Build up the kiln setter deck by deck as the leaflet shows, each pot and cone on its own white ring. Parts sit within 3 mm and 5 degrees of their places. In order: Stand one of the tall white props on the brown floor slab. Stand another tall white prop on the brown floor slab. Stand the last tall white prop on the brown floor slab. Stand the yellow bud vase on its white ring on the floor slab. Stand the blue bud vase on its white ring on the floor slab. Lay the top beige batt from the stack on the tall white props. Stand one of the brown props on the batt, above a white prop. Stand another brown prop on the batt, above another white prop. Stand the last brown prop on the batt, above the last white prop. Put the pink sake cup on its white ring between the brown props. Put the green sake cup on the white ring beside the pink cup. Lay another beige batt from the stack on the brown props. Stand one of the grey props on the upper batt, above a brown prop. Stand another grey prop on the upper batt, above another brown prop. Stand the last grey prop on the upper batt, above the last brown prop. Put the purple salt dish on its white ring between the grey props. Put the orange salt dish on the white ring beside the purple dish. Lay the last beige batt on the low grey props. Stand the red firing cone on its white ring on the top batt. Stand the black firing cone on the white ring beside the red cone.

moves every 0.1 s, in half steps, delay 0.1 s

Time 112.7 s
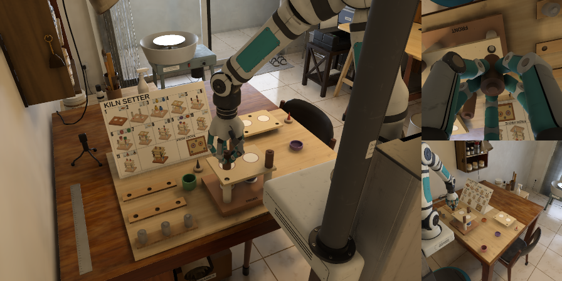C535 R506659455499600500427500569022t500482645i519494645m511516645r489515645l483495645e570528413

hold
R502526500498500500500
R502552500496500499500
R504552501
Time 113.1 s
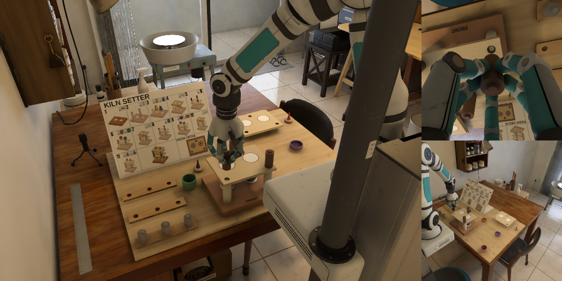C535 R506663455500600499427501568022t500481646i519494645m511516645r489515645l483494645e566529416

R504536501
R504524499
R502518498
R502510500
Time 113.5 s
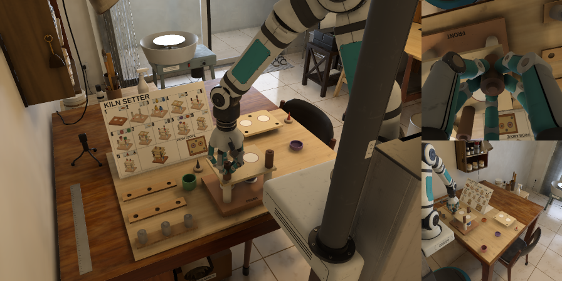C535 R507671455500600498427502569022t500481646i519494645m511516645r489515645l483494645e561531419

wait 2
R502500498t500514492i481505489m490485490r511485490l517506490
Rt500505498i493502497m496495497r504495497l506502497
Rt500499500i501500500m501500500r501500500l500499500
Rr500501500
Rt500499500m501500500l499500500
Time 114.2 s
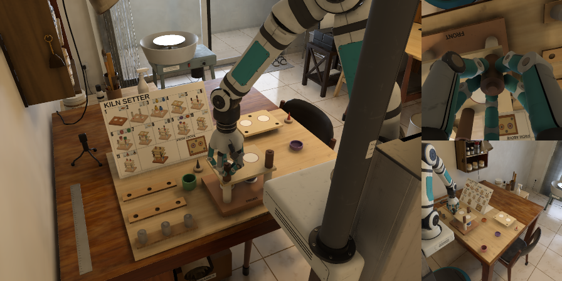C535 R506671455500600498427501569026t500479646i521493646m513517646r488516646l481494646e561531419

Ri500500499m500501500r500501500
Rt500498500i502499500m501502500r498502500l497500500
Rt500494500i506498500m503505500r496506500l494498500
Rt500493500i507498501m504505500r495506500l493498500
Rt500496500i504499501m502504501r497504500
Rl497499501
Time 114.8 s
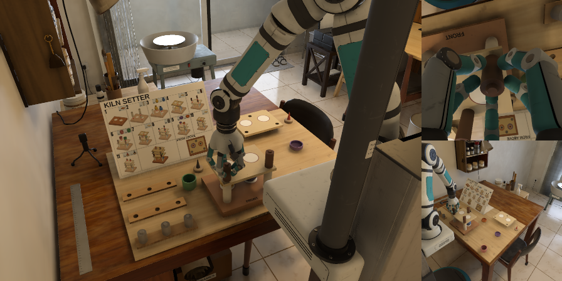C535 R506671455500600498427502569038t500473646i526492646m516521646r484522646l475492646e561531419

hold
R502492500t500497500i502499500m502502500r498502500l497499500
R506468501t500494500i505498500m504505500r496505500l495498500
R512442502t500491500i508497500m506507500r495508500l492497500
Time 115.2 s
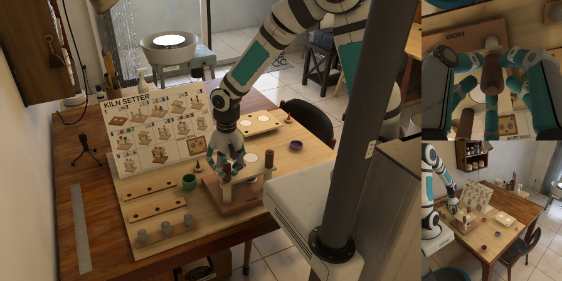C535 R507669455500600498427502569044t500470646i529491646m518524646r482524646l471491646e563530418

R537430508t500490500i510497500m506509500r494509500l490497500
R562432519t500489500i511497500m506509500r494509500l489497500
R585450525
R597470529
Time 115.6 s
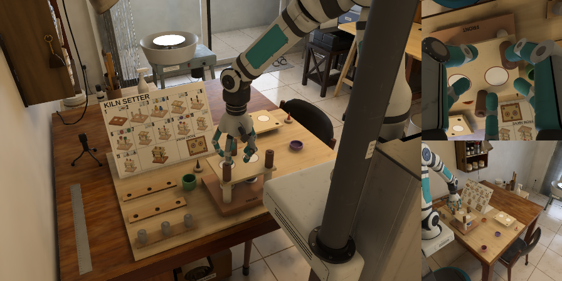C535 R518656459499600498427501569069t500457646i540487646m524534646r476534646l460487646e577526410

R600490531
R602500532502500498500
R604508532
R604514532
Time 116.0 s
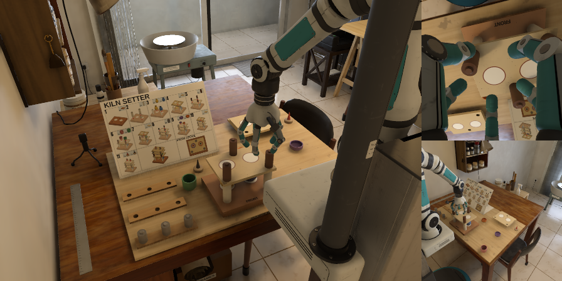C535 R539655465499600498427500568072t500456646i542487646m525536646r475535646l458487646e585526404

R602520532
R602524532
R602526532
R600528531502500498500
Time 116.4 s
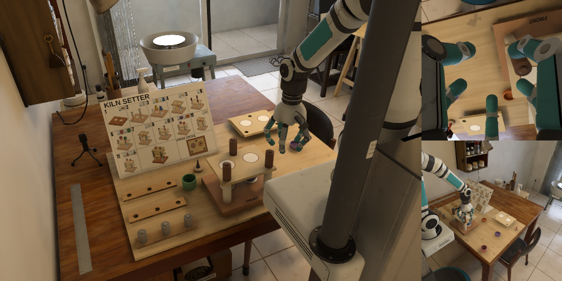C535 R560660472499600498427500568072t500456646i542487646m525536646r475535646l458487646e586526405

R600532531
R598534531
R598538531
R597540529503500496500
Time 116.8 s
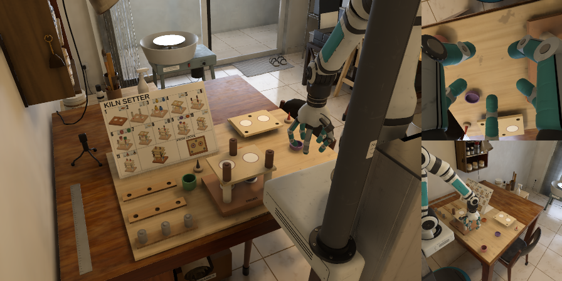C535 R581667479499600499427500568072t500456646i542487646m525536646r475535646l458487646e586526414

R597544529
R594546530
R591552528
R583554526
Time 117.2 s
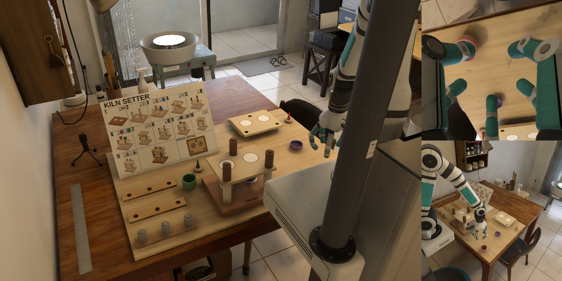C535 R600676485499600500427500569072t500456646i542487646m525536646r475535646l458487646e591530429

R562552519
R539544511
R519526505
hold
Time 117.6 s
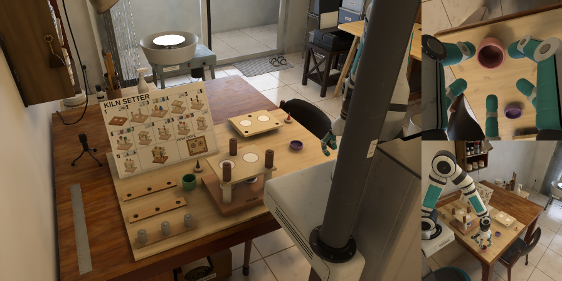C535 R610685488500600500427500568072t500456646i542487646m525536646r475535646l458487646e597534439

hold
hold
hold
hold
R498500500
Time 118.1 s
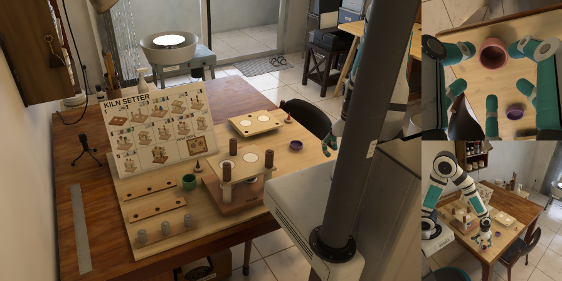C535 R610685488500600500427500568072t500456646i542487646m525536646r475535646l458487646e597534439

hold
hold
hold
R500530502
R499558506
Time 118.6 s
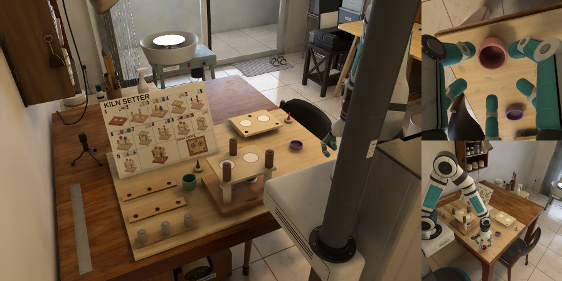C535 R610686488500600500427500568072t500456646i542487646m525536646r475535646l458487646e597536442

R499572506
R500568502t500501500i499500500m499499500l501500500
R498552498502500500500t500505500i495501500m497496500r502497500l505501500
R500530498t500508500i492502500m495493500r504494500l508502500
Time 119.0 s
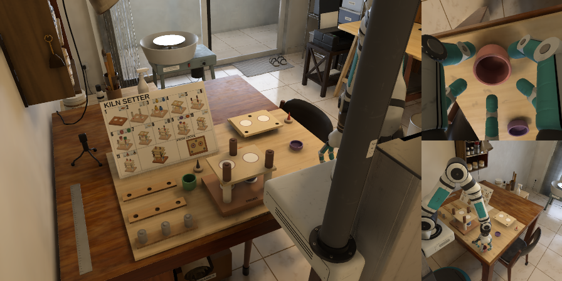C535 R609701489500600500427500568071t500456646i541487646m525535646r475535646l458487646e600544455

R501512496t500510500i490503500m494491500r506491500l510503500
Rt500502500i496501499m498496499r502497500l504501499
Rt500512496i483506493m490485493r510486494l517506493
Rt500502500i499501500m499499500r500500501l502500500
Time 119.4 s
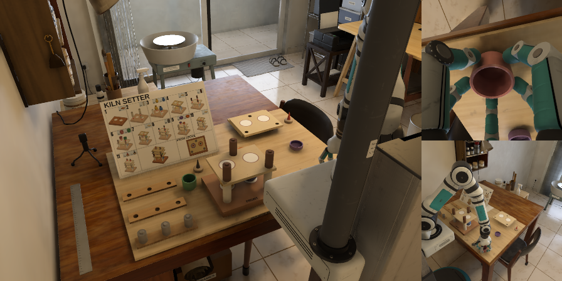C535 R609704489500600500427500568053t500465646i532489646m520527646r479528646l467489646e601545456

Rt500498501i504499502m502503502r501499502l497499502
Rt500509497i488503496m492489495r507491496l512504496
Rt500521490i473508485m483476485r517477485l527509485
Rt500526487i467511480m480471480r519473480l532511480
